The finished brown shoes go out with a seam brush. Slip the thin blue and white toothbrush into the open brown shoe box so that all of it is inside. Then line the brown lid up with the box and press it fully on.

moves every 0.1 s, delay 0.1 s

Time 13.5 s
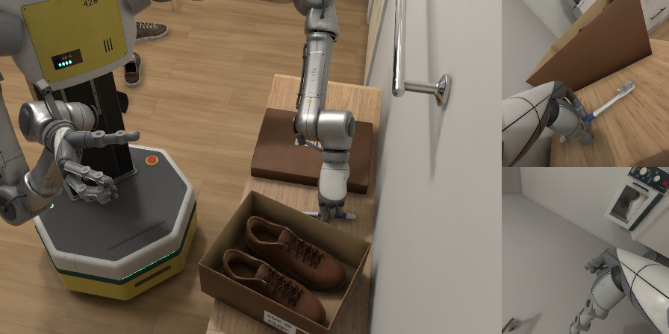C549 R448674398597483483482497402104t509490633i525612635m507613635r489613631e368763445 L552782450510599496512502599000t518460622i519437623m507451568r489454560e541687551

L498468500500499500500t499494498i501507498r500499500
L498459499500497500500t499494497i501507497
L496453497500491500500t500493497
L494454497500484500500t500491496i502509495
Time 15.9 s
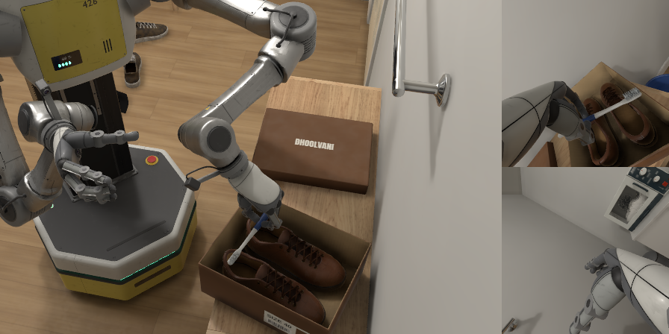C549 R447674398597483483482497402104t509490633i525612635m507613635r489613631e368763444 L509742415508599508413503549000t518460622i520437623m507451568r489453560e525683503

L499500501t500493498
L500508502t500493498
L501517502t500493497
L501525502e498514499
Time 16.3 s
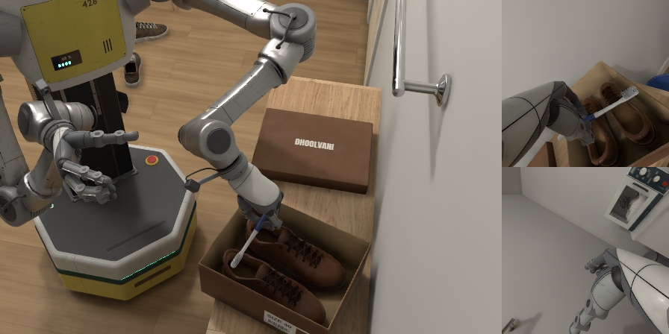C549 R447674398597483483482497402104t509490633i525612635m507613635r489613631e368763444 L509745415508599508413503549000t518460622i519437624m507451568r489453560e525684503

L501528502e498513499
L501526503
L500522502
L500516502
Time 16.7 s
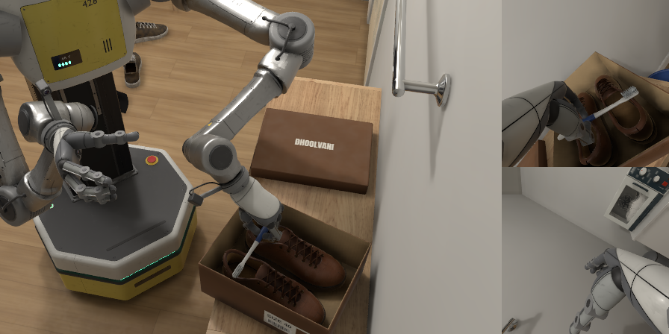C549 R447674398597483483482497402104t509490633i525612635m507613635r489613631e368763445 L510756416508599508413503549000t518460622i519437624m507451568r489453560e525689503

L499513502
L499510501
L500509500
L500505500
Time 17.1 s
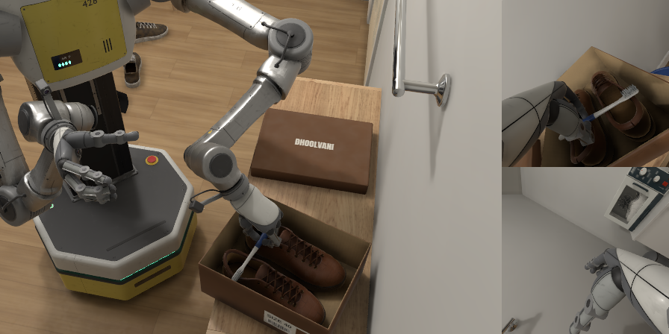C549 R447674398597483483482497402104t509490633i525612635m507613635r489613631e368763445 L510763416508599508413503549000t518460622i519437624m507451568r489453560e524694503

L499501501
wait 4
L500499501
hold
hold
Lt500495498i501506497
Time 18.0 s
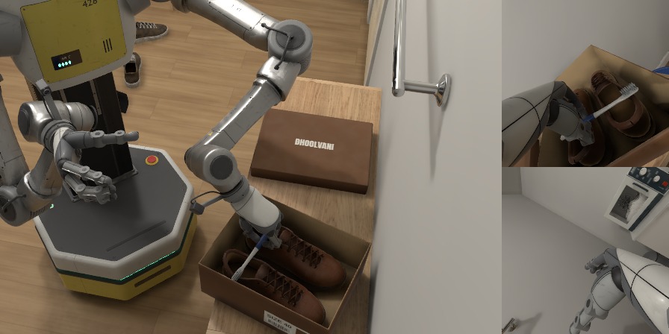C549 R447674398597483483482497402104t509490633i525612635m507613635r489613631e368763445 L510763416508599508413503549000t518460622i519437624m507451568r489453560e524694503

Lt500498499i500502499
Lt500501500i500499500
hold
Lt500501500i500499500
